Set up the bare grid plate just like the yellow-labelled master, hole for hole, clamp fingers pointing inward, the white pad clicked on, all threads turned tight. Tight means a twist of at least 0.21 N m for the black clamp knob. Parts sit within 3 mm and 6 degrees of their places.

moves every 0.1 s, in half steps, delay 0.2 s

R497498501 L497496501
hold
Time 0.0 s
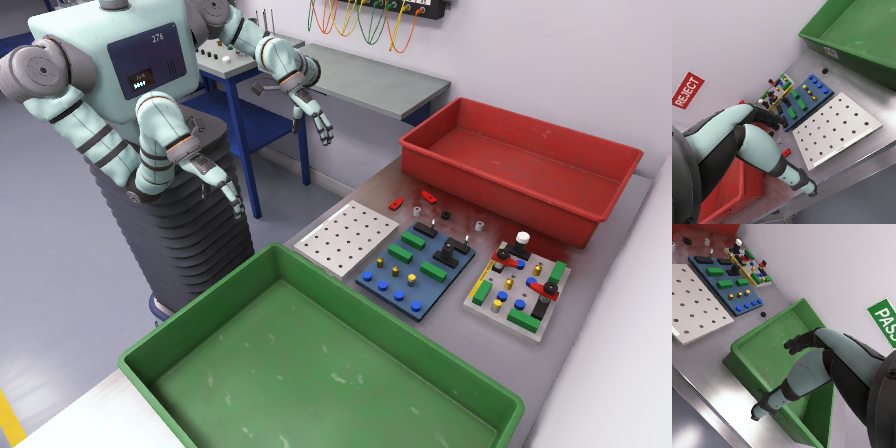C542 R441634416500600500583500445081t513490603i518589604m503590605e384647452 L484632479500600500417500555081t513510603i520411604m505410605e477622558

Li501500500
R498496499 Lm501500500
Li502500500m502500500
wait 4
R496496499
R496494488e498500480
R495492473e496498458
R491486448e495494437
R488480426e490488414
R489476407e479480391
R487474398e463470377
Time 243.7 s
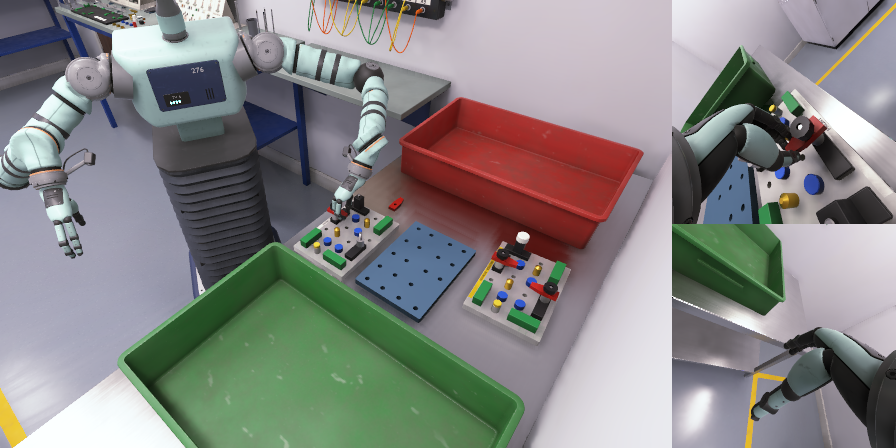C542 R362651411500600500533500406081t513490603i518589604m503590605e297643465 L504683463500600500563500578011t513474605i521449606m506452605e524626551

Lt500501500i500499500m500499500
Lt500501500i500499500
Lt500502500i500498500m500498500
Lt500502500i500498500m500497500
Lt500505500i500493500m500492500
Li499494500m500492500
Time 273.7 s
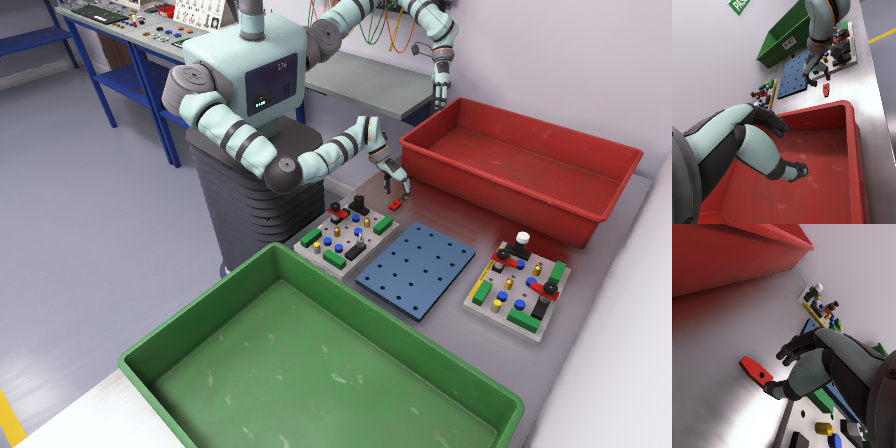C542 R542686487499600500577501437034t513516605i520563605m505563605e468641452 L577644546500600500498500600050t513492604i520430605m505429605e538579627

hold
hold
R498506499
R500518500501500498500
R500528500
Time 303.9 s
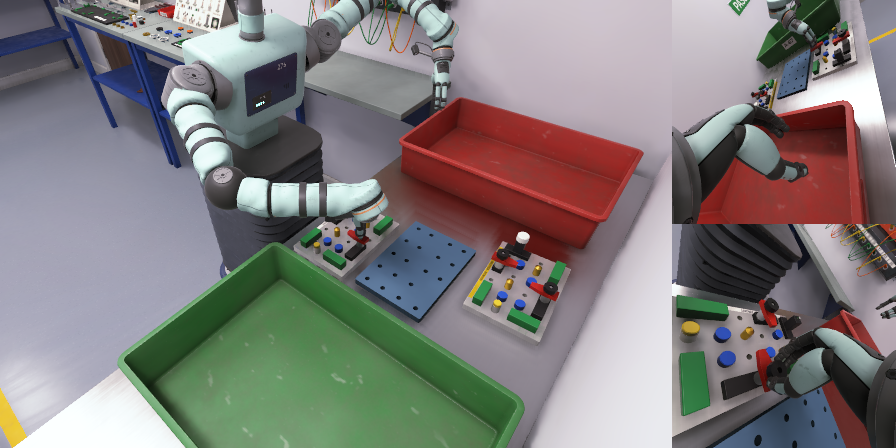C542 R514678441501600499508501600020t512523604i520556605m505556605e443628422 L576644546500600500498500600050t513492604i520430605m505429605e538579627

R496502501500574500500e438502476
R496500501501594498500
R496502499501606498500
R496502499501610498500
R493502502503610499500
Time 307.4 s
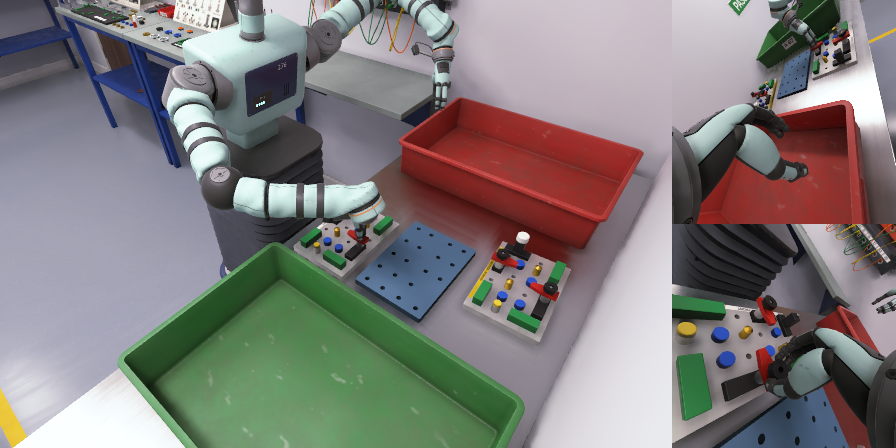C542 R514679441501600500510500599025t513520604i520558605m505557605e442627421 L577644546500600500498500600050t513492604i520430605m505429605e538579627

R497496501500500500500i500496500m500500499
Ri500495500
R496498499500502500500t500504500i499499500m500497499
R496498499500512500500t500510499i499497499m500494499
R498498499500526500500
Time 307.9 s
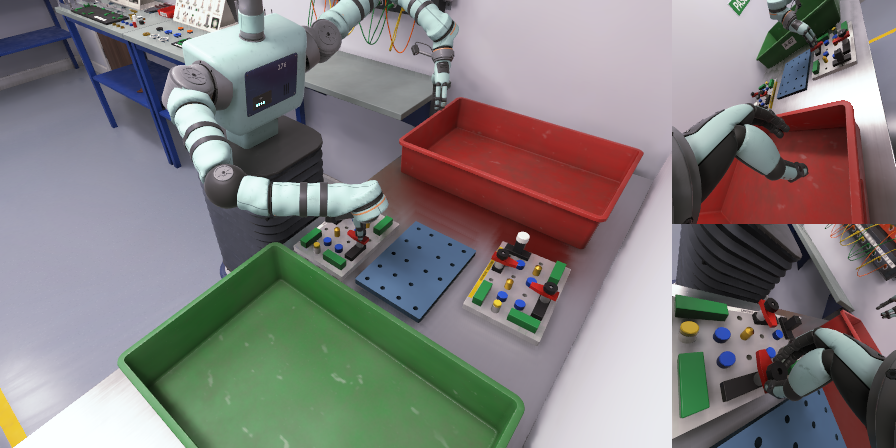C542 R514679441500600500507500600024t513518604i521553606m505555605e443627422 L577644546500600500498500600050t513492604i520430605m505429605e538579627

R498498499500550500500t501510498i499495498m500494498
R498498499501574498500t502510497
R497498497501592498500t502511497m500493497
R497498497501604498500t502513497i499495498e432482476
R497498497501608498500t501514497i499493498m499491497
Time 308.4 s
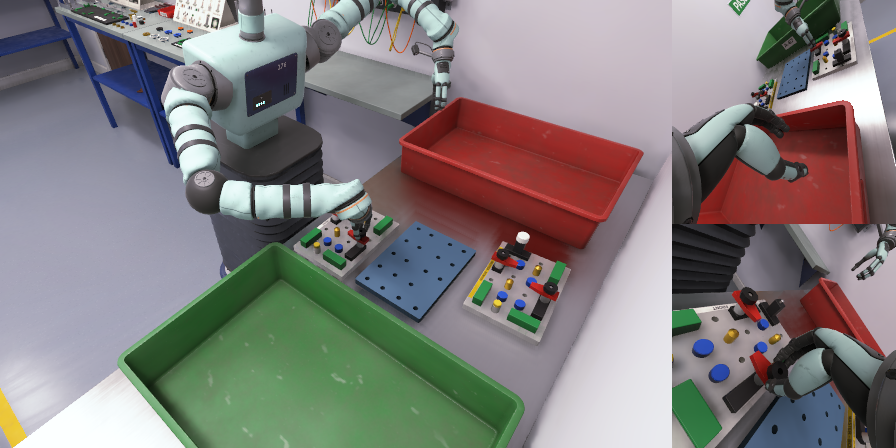C542 R514679441500600499551501586021t512520604i520553605m505554605e435628419 L577644546500600500498500600050t513492604i520430605m505429605e538579627

R494498498501606498500
R496498501501604498500m499491496
R496500501501604498500
R496498499501606498500
R497498497499610497500
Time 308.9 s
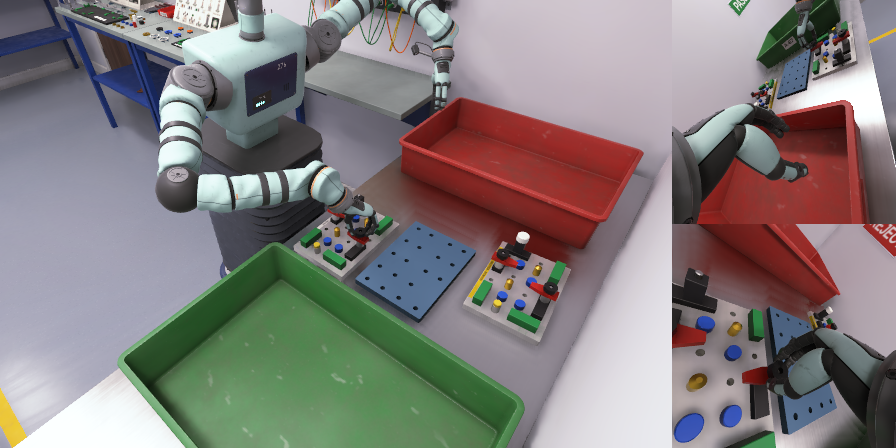C542 R514679441499600500600501505020t513521604i520554605m505554605e423623414 L577644546500600500498500600050t513492604i520430605m505429605e538579627

R497498497498610499500
R496498499498606499500
R496496499498592499500
R498496499497574501500t501512497i499494499m500493498
R498498499497550501500t500505499i500498499m500497499
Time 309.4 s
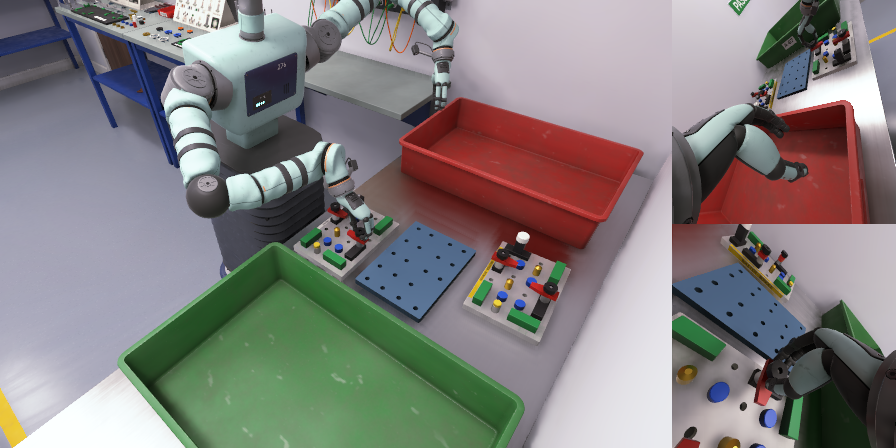C542 R514679441501600501558500419020t513521604i520554605m505553605e434631420 L577644546500600500498500600050t513492604i520430605m505429605e538579627

R496498501497528501500t500499500i500501500m500501500
R496496501498506499500
R496498499500484500500t500499500i500502500m500502500
R498498499500456500500t500498500i500503500m500502500
R497498501500430500500t500496500i500506500m500505500
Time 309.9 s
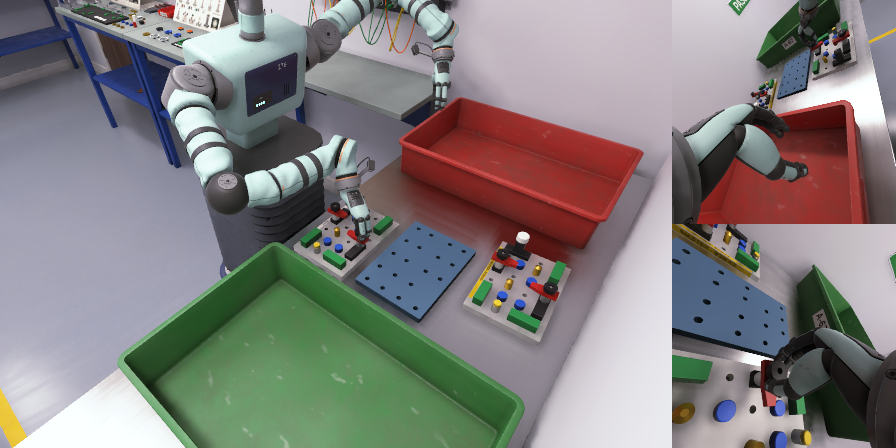C542 R514679441501600500532499405024t513519605i520555605m505555605e442633424 L577644546500600500498500600050t513492604i520430605m505429605e538579627

R497496501500410500500i500506500m500506500
R498496499500396500500t500499500m500506500e433472468
R498496499500390500500
R497496501501388498500
R497496501501390498500
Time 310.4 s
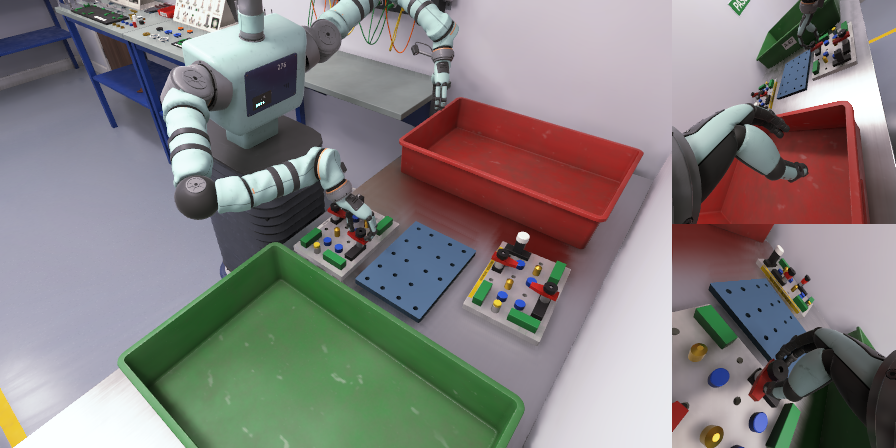C542 R514680441499600500589501454034t513515604i520562605m505562605e429630418 L576644546500600500498500600050t513492604i520430605m505429605e538579627

R498496499503394499500
R501496498503394499500
R501494498501392498500
R500492500503392499500
R499494502503394499500t500502500i500499500m500499500
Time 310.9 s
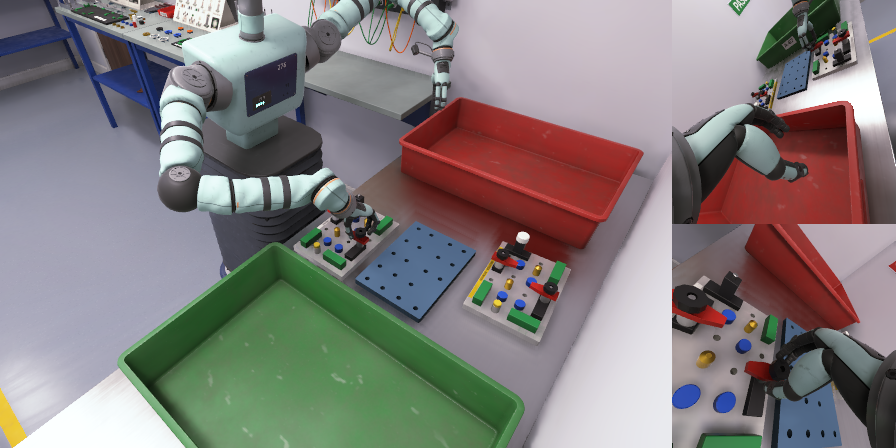C542 R514680441499600498586502552034t513516604i520562605m505563605e424622414 L576644546500600500498500600050t513492604i520430605m505429605e538579627

R499496504503406499500t500506500i500495500m500495500
R499494504502424501500
R499494502500446500500t500505500i500495500m501495500
R497494501500466500500t500504500i500495500m501495500
R496494501499484502500t500499500m500495500
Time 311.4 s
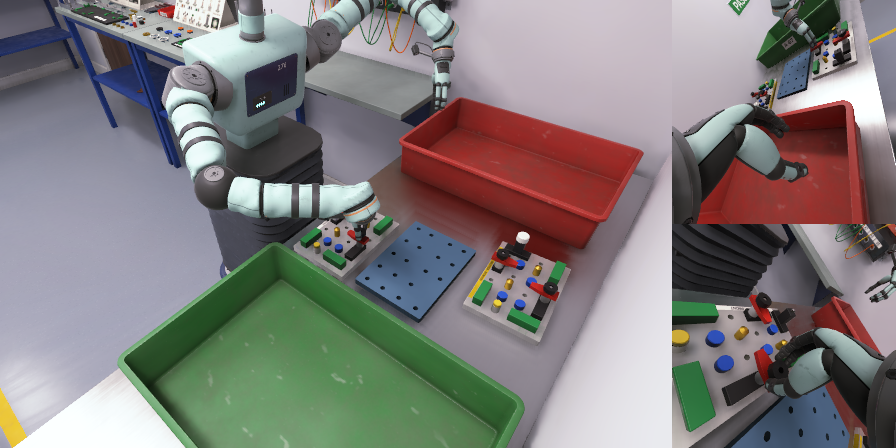C542 R514679441501600500518500598025t513521605i520558605m505558605e439626420 L577644546500600500498500600050t513492604i520430605m505429605e538579627

Rt500502500i499499500m500499500
Rt500509498i499498499m500497498
Rt501516495i499495498m500495497
Rt501517495i499493498m500493497
R498496499501508498500t501516495i499492498m499492497
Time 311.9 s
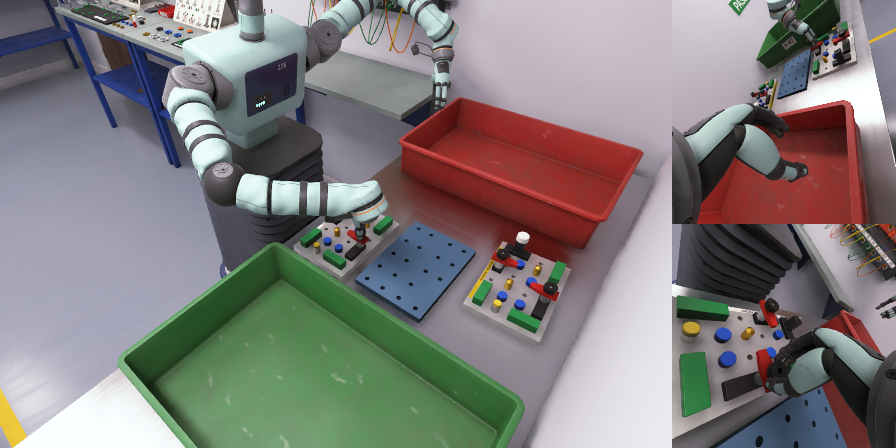C542 R514679441500600500507500600022t513522605i520556605m506557605e443625421 L577644546500600500498500600050t513492604i520430605m505429605e538579627

R497496501501520498500m499491497
R497496501500542500500
R496496501500568500500
R496496501500588500500
R496496499500602500500
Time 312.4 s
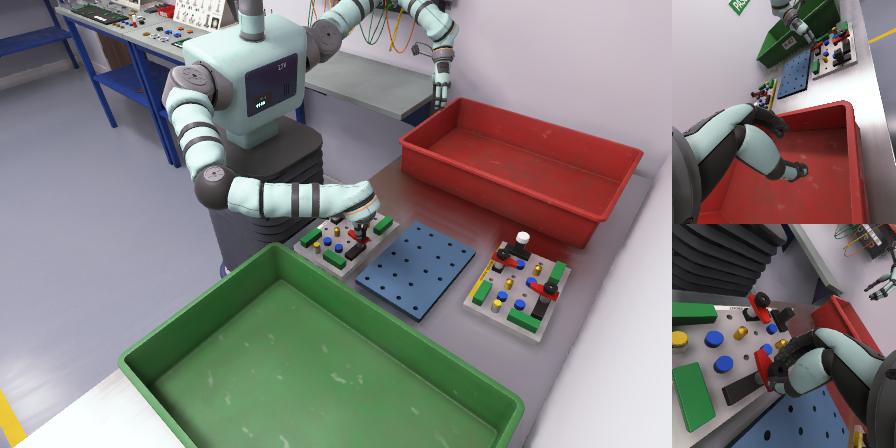C542 R514679441500600499531500595020t512523604i521556605m505556605e439626420 L577644546500600500498500600050t513492604i520430605m505429605e538579627

R496496499501606498500
R496496501501606498500
R497498503501604498500
R497498503501604498500
R497496501501606498500
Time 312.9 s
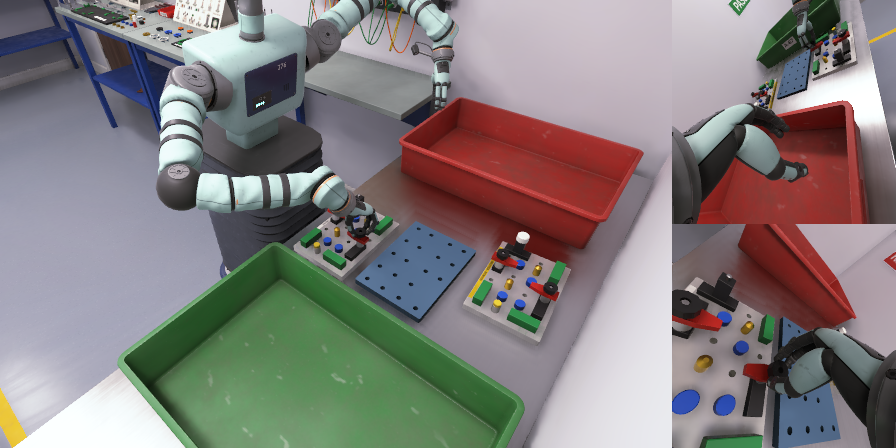C542 R514679441499600499596501529020t512524604i521556605m504556605e424621414 L576644546500600500498500600050t513492604i520430605m505429605e538579627

R498496499499610497500
R499496497497610497500
R500496500498606499500
R500496500497596501500e574514531
R498496499497580501500
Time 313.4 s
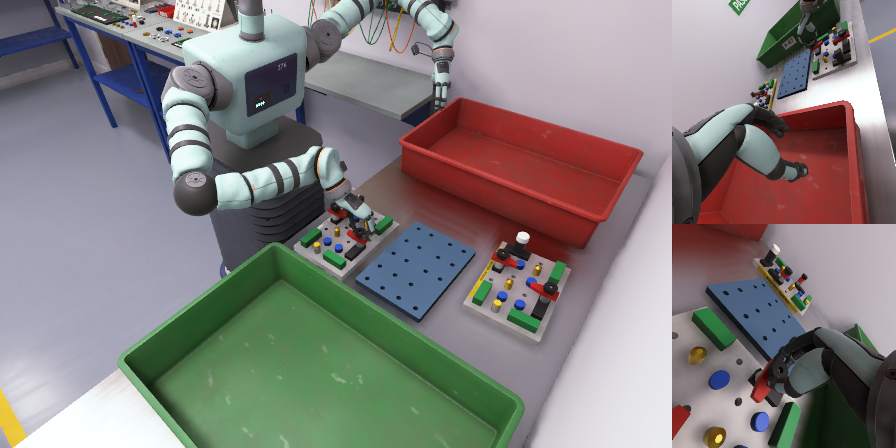C542 R514679441501600501576500435020t512524604i521556605m505556605e429627417 L576644546500600500498500600050t513492604i520430605m505429605e538579627

R497496501497558501500t501508498i499496499m500496499
R497496501497536501500t501500500i500499500m500499500
R496496499497512501500t500499500i500501500m500501500
R496496499498490499500t500499500i500502500m500502500
R496496501500464500500t500499500i500503500m500503500
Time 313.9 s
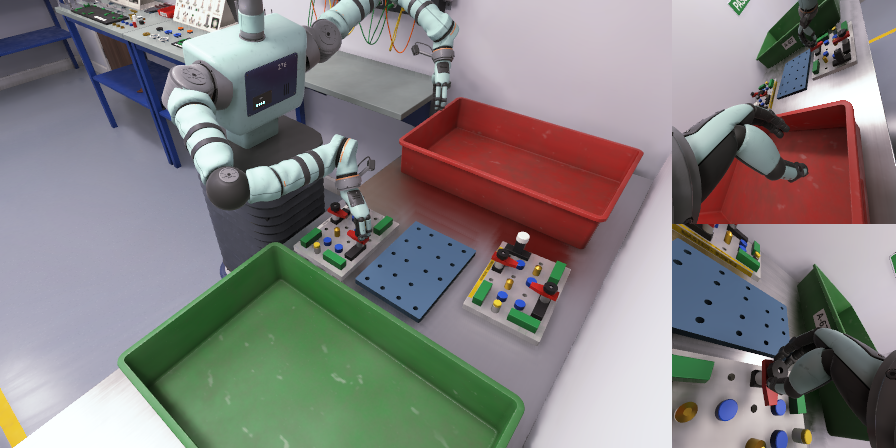C542 R514679441501600500530500404022t512522604i521556605m504557605e443629423 L577644546500600500498500600050t513492604i520430605m505429605e538579627

R496498501499438502500t500498500i500503500m500503500
R496498499500416500500t500495500i500504500m500505500
R498496499500400500500m501503500
R497496501500392500500i499502500e433470472
R496498501500390500500i499501500
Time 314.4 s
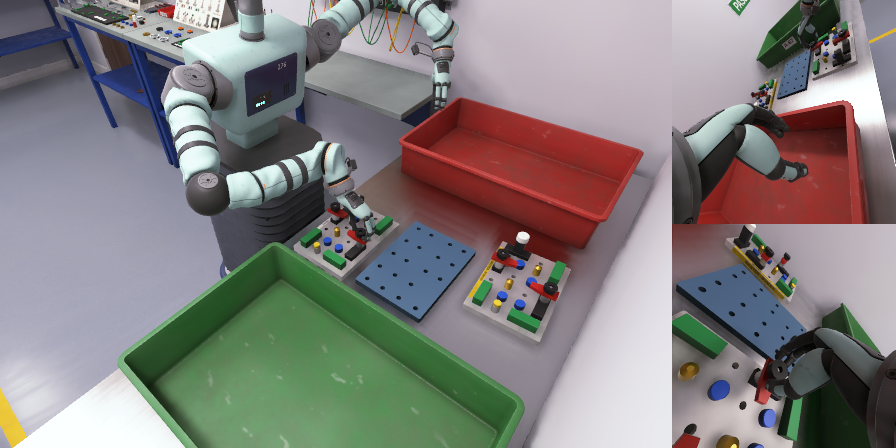C542 R514679441500600500574500432030t512519604i521561605m504562605e434629419 L576644546500600500498500600050t513492604i520430605m505429605e538579627

R496498499503390499500t501499500
R497498497503396499500
R499494496503400499500
R501494498503398499500
R500494500503396499500
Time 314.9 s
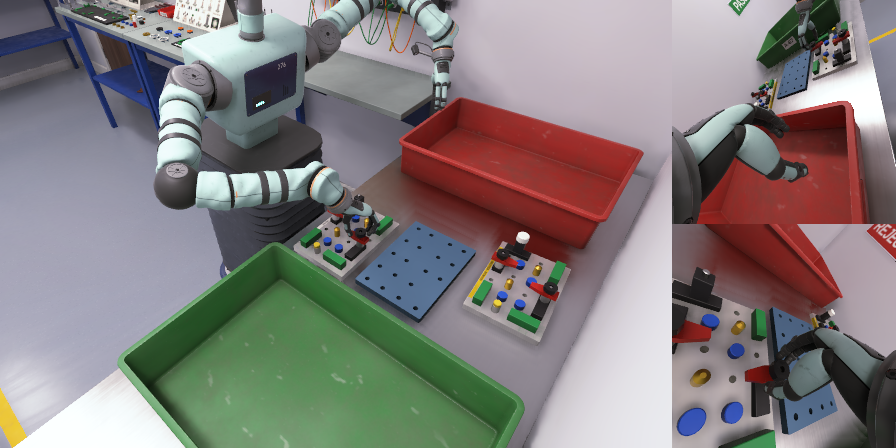C542 R513679441499600498596501527034t513516604i520562605m505562605e423620414 L576644546500600500498500600050t513492604i520430605m505429605e538579627

R500496500503396499500
R499496502502400501500t500504500i500496500m500496500
R499496504502414501500t500505500i500495500m500495500
R499496502500434500500i500495500m500495500
R497494501500458500500t500504500i500495500m500495500
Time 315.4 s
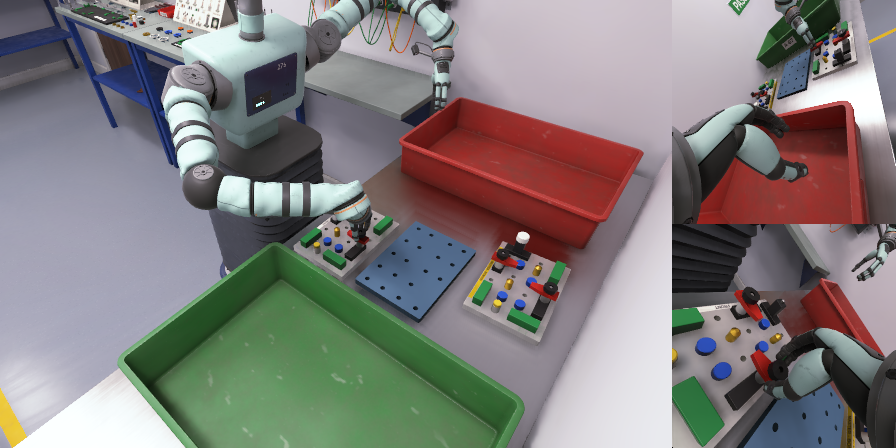C542 R514679441501600499535500594031t513518604i520561605m505561605e435624418 L577644546500600500498500600050t513492604i520430605m505429605e538579627

R497494501500476500500t500504500i500495500m500495500
R497496501t500499500i500494500m500497500
Rt500502499i500499499
Rt500509498i499497499m500496498
Rt501516496i499494498m500494497
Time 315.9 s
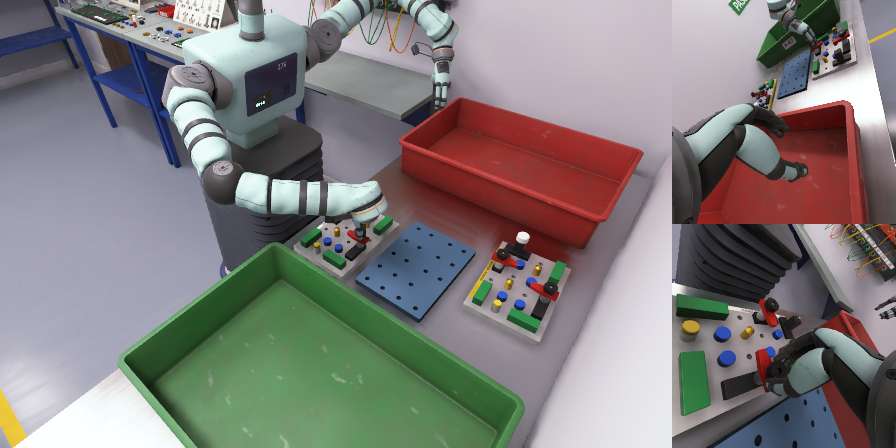C542 R514679441501600500507500600023t513520605i520555606m505556606e443624421 L576644546500600500498500600050t513492604i520430605m505429605e538579627

R498498499500504500500t501517496i499492498m500492497
R497496501500514500500i499491498
R497496501500530500500m499491497
R496496499500554500500
R496498499500578500500t501516495
R496498499500596500500e433484474
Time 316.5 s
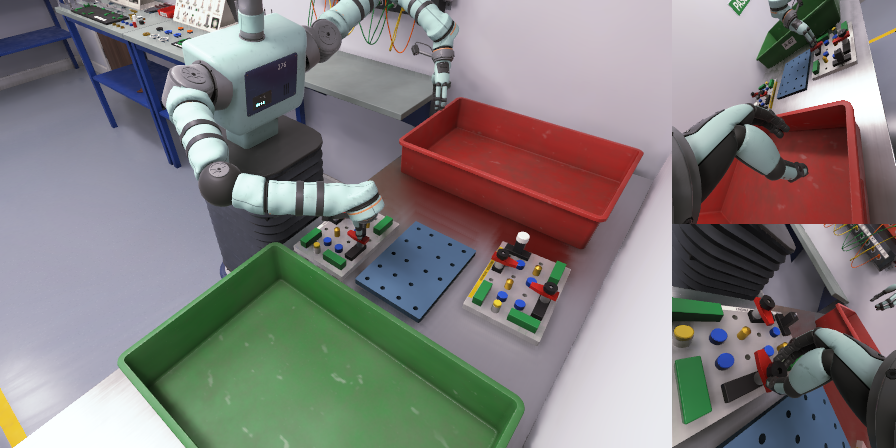C542 R514679441501600500519500598020t513522604i520554605m506555605e441624420 L577644546500600500498500600050t513492604i520430605m505429605e538579627

R496498499501604498500
R496498499501602498500
R496498499501598498500
R496498501501596498500e484508498
R496500501501598498500
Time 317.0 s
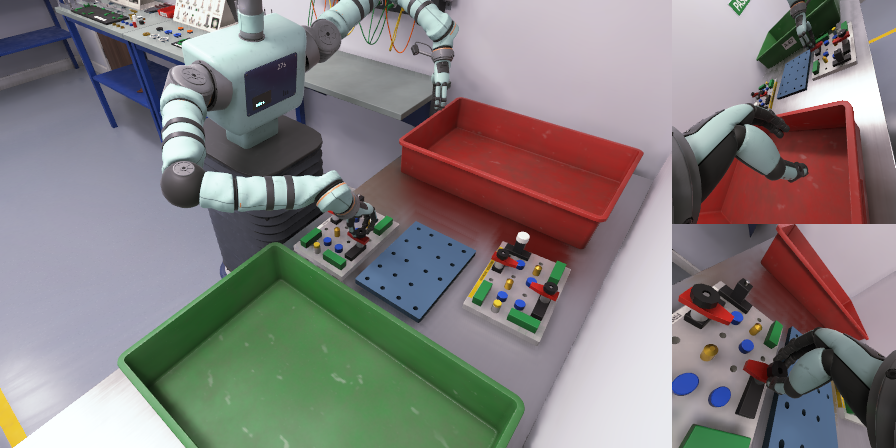C542 R514679441499600499587501549019t513523604i520554606m505555606e425619414 L576644546500600500498500600050t513492604i520430605m505429605e538579627

R497498497501604498500
R497498497499608497500
R496498499498610499500
R496498499498608499500
R496498499497592501500
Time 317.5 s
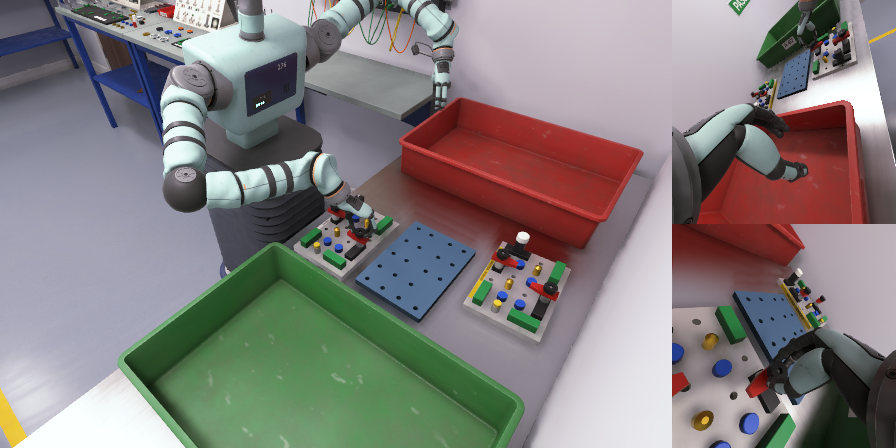C542 R514679441500600501590500457019t513523604i520554606m505555606e427624415 L577644546500600500498500600050t513492604i520430605m505429605e538579627

R496498499497576501500t502514496i498493497m500492497
R498498499497554501500t501506499i499497499m500496499
R497498501497530501500t499500500i500501500m500501500
R496498501497506501500t500499500
R496498499500486500500t500499500i500502500m500502500
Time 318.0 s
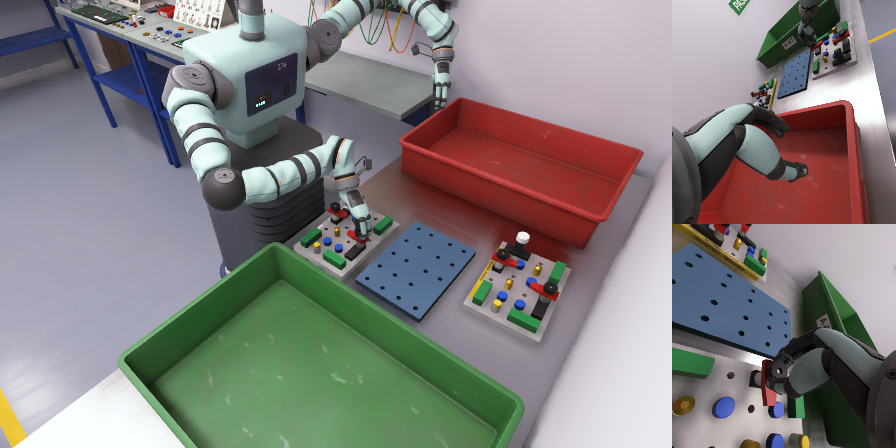C542 R514679441501600500534500406020t513522604i520554605m505555606e442629422 L577644546500600500498500600050t513492604i520430605m505429605e538579627

R496498499500460500500t500499500i500502500m500502500
R496498499500432500500t499497500i500504500m500504500
R496498499500412500500t499494500i500508500m500506500
R498496499500398500500t500496500i500506500
R497496501500390500500t500498500i500503500e435468473
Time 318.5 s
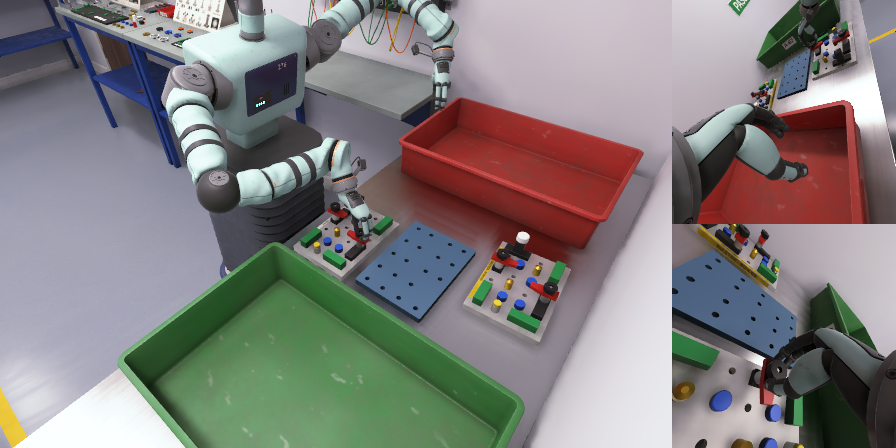C542 R514679441500600500555500417026t513520605i520558606m505558606e437629420 L577644546500600500498500600050t513492604i520430605m505429605e538579627

R497496501501388498500
R498496499501390498500
R499494497501396498500
R499494496503398499500
R501494496503396499500
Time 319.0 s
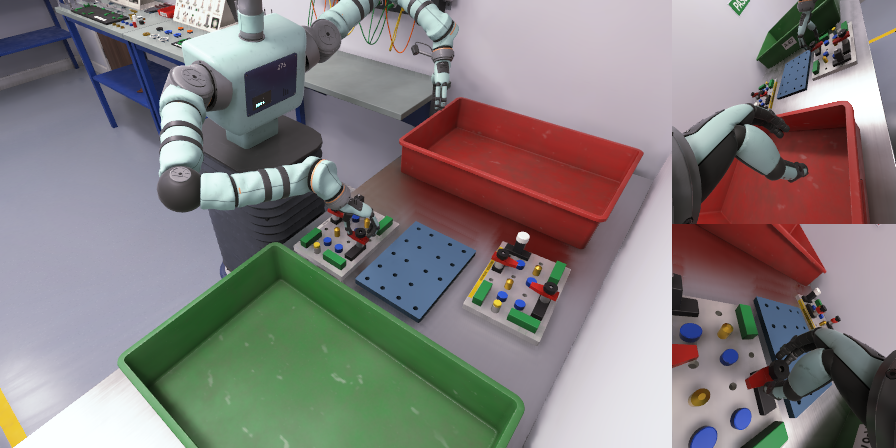C542 R514679441499600499600501502035t513516605i520563606m505563606e423621414 L576644546500600500498500600050t513492604i520430605m505429605e538579627

R502494501503396497500
R501494503503396497500
R499496502501402498500t500506500i500494500m500494500
R499496502500418500500
R499494502500438500500t500506500i500493500m500494500
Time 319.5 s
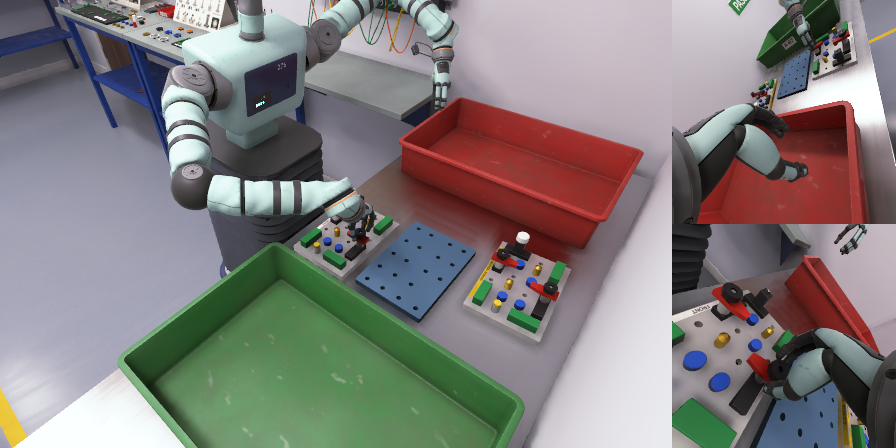C542 R514679441500600499555500583035t513516605i520563606m505563606e432623416 L576644546500600500498500600050t513492604i520430605m505429605e538579627

R497496501500460500500t500505500i500493500m500494500
R497498501500478500500t500502500i500493500m500494500
Ri499497499m500498499
Rt500507498i499495498m500497498
R496498499t501514496i498493497m500495497
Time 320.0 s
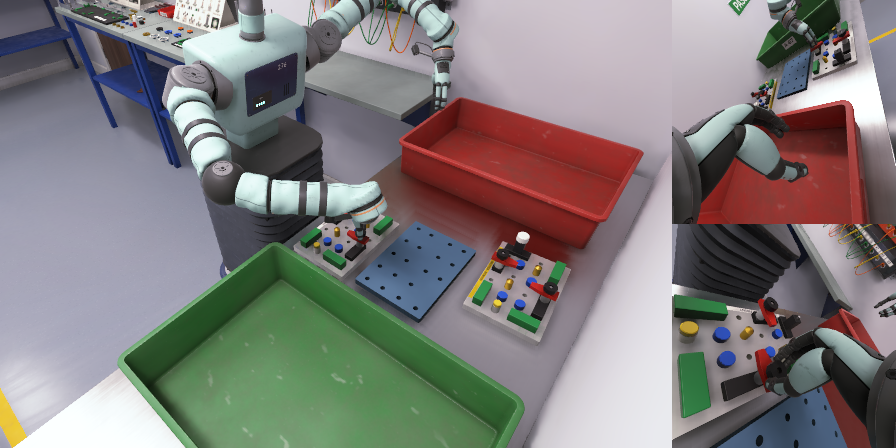C542 R514679441501600500508500600022t513521605i521556606m505555606e443624421 L577644546500600500498500600050t513492604i520430605m505429605e538579627

Rt501518494i499491497m500493497
Rt501517495
Rm500493497
R496496501500510500500i498490497
R496496501500524500500
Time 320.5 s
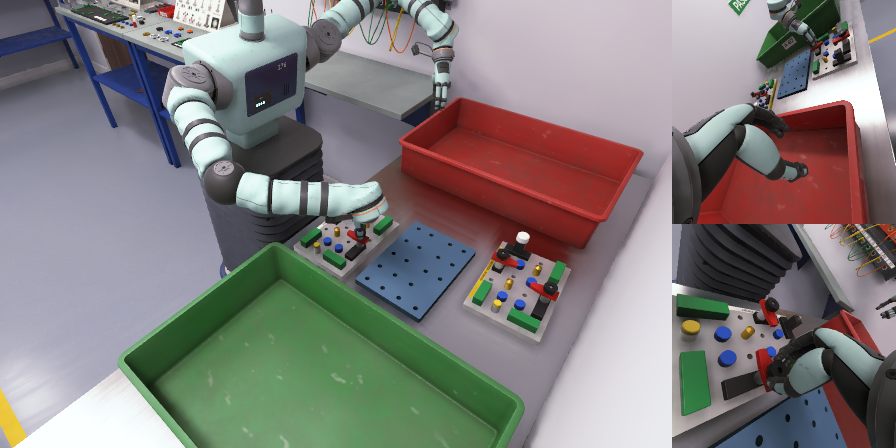C542 R514679441500600500507500600020t513523604i521555606m505555605e444624421 L577644546500600500498500600050t513492604i520430605m505429605e538579627

R496496499500548500500
R496496499500572500500
R496498499501592498500e433486474
R496498499499604497500t504515495m499492497
R496498499499604497500
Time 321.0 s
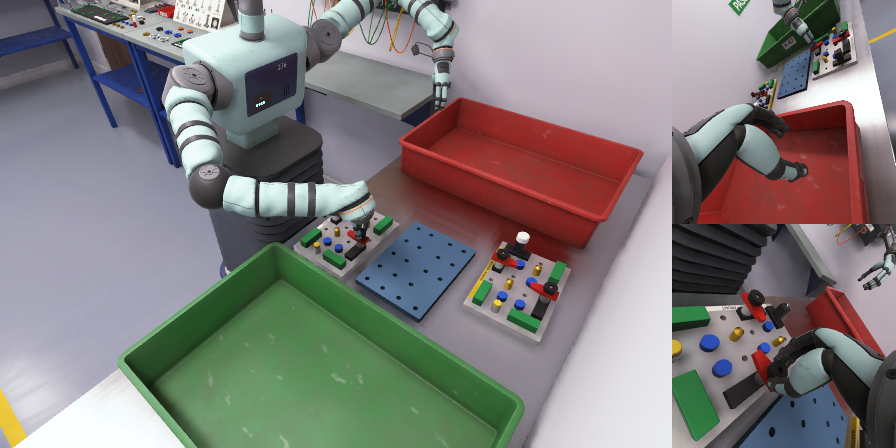C542 R514679441500600500541501591020t511523604i520555605m506555605e435624418 L577644546500600500498500600050t513492604i520430605m505429605e538579627

R496498501501598498500
R495498502503596499500e480500495
R496498501503598499500e488538504
R496498499501602498500
R498496499499608497500
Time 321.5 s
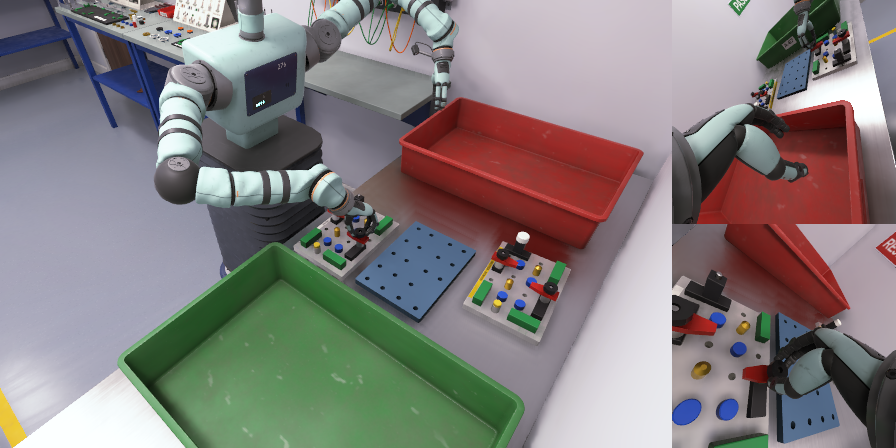C542 R514679441499600500598501521020t512523604i520555605m505555605e423618413 L577644546500600500498500600050t513492604i520430605m505429605e538579627

R498496499498610499500
R498496499498608499500
R497496501496598499500
R497496501496580501500
R498496499497560501500t501509498i499494499m500496499
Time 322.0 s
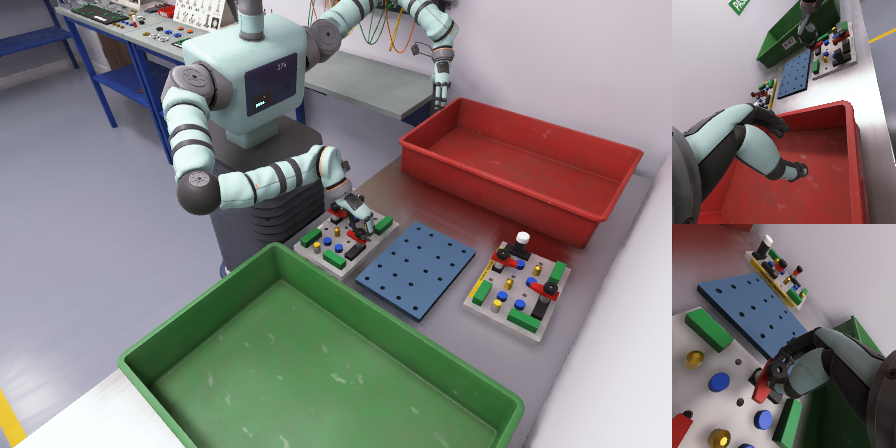C542 R514679441500600501570501429020t513523604i520555605m505555605e433628418 L577644546500600500498500600050t513492604i520430605m505429605e538579627

R498496499498538499500t500501500i500499500m500499500
Rt500499500i500501500m500501500
R497498501499492502500t500499500i500502500m500502500
R497498501499468502500t500499500i500502500m500502500
R496498501500440500500t500498500i500503500m500503500e457496478
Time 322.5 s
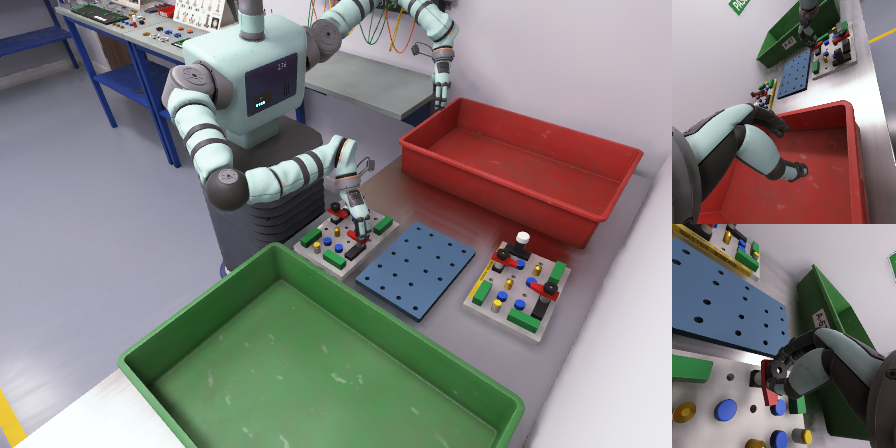C542 R514679441501600500530499405022t512521604i521556606m505555605e443630423 L577644546500600500498500600050t513492604i520430605m505429605e538579627

R496496499500418500500t500495500i500506500m500506500
R496496499500402500500i499506499
R498496499500392500500i499503499
R498496499501388498500m501501500
R496498499503390499500i500499500
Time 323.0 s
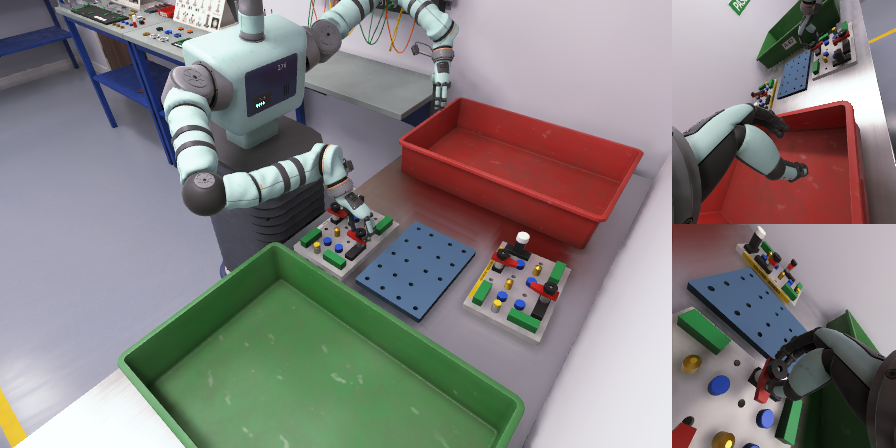C542 R514679441500600499579500439032t512517604i520562606m505561605e431628417 L576644546500600500498500600050t513492604i520430605m505429605e538579627

R496496499503396499500
R499494497503400499500
R501496496500398500500
R503494499501396498500
R501494503503396499500
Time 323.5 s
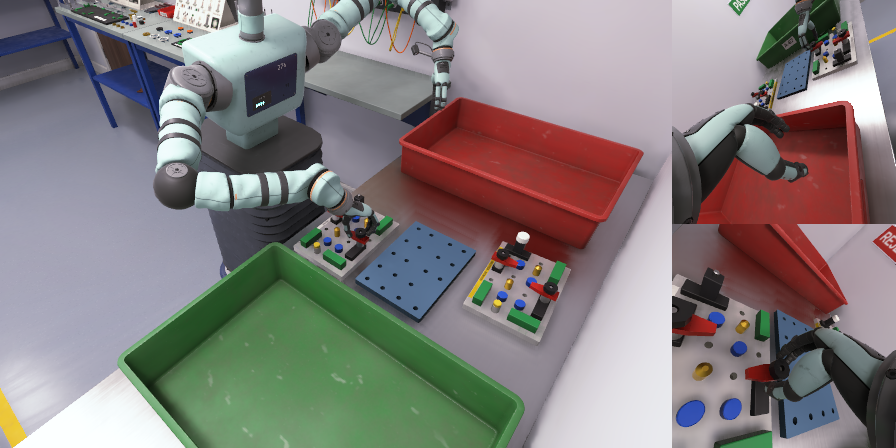C542 R513680441499600499594501534034t512516604i520563605m506563605e423619414 L576644546500600500498500600050t513492604i520430605m505429605e538579627

R499496502502400501500t500503500i500497500m500496500
R499496502502414501500t500504500i500496500m500495500
R499494504502432501500t500504500i500496500m500495500
R497494503500454500500t500504500i500496500m500495500
R496496501499474502500t500503500i500496500m499500500
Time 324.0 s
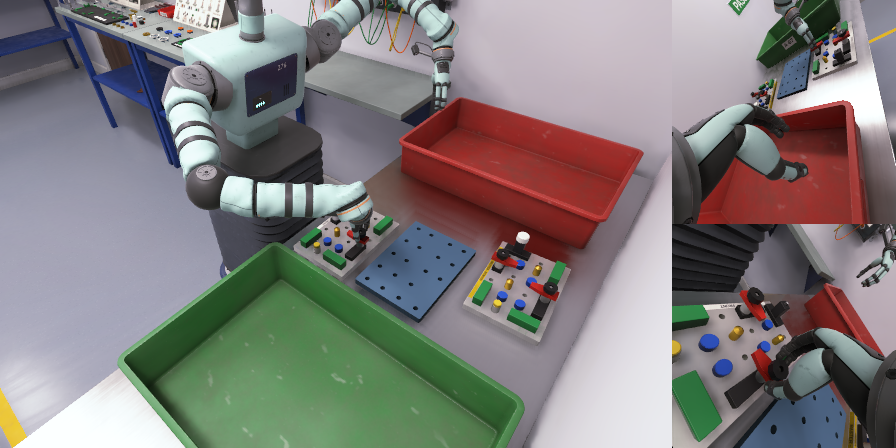C542 R514679440501600499530500595030t512518604i520560605m506560605e437624419 L577644546500600500498500600050t513492604i520430605m505429605e538579627

R496496501t500503500i500496500m500501500
R497496501500498500500t500499500i500496500
Rt500502500i500499500m500497499
Rt501507498i500498499m500495498
R498498499500502500500
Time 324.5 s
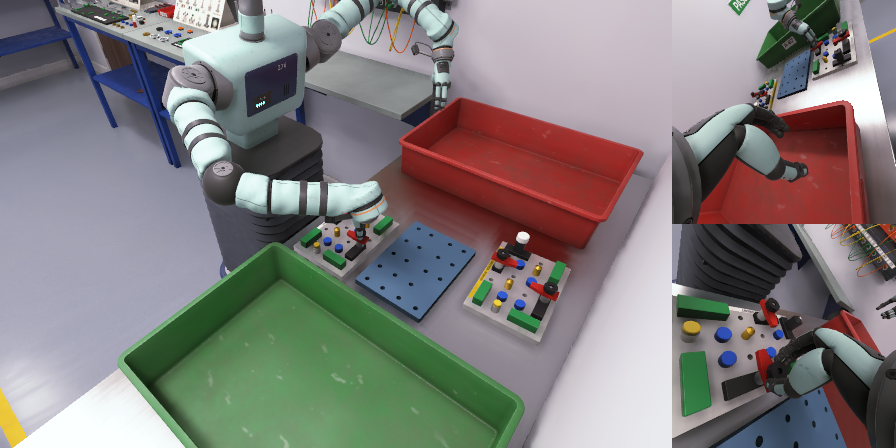C542 R514679441501600500507500600024t513520604i520555605m506558606e443624421 L576644546500600500498500600050t513492604i520430605m505429605e538579627

R498498499500512500500t501508498m500496499
R496496501500528500500t500508498i499497499
R496496501500554500500t501510498i499496499m500495499
R497498501500576500500e442492477
R497498501501594498500t502511497i499495499m499494498
R496498499501604498500t502513497m499493498
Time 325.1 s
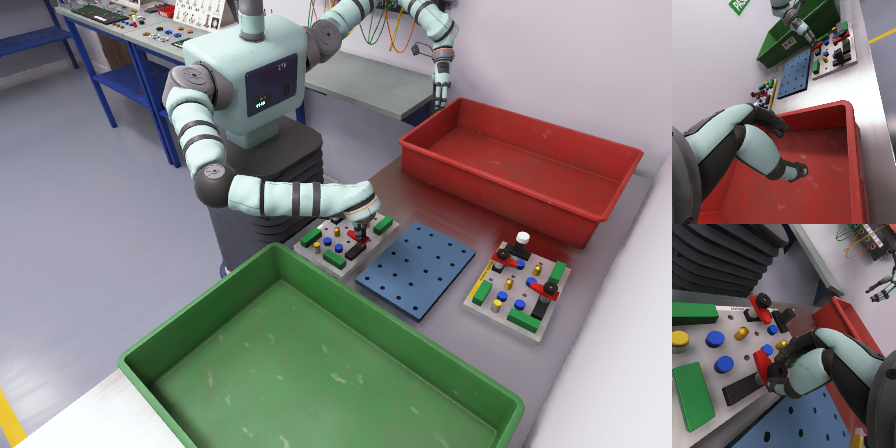C542 R514679441500600499530500596021t512522604i520555605m506556605e438624419 L577644546500600500498500600050t513492604i520430605m505429605e538579627

R496498501501602498500t502514496i499494498
R497498501501598498500m500492497
R497498503501596498500e486506497
R499498504501598498500e495538507
R500498500501604498500
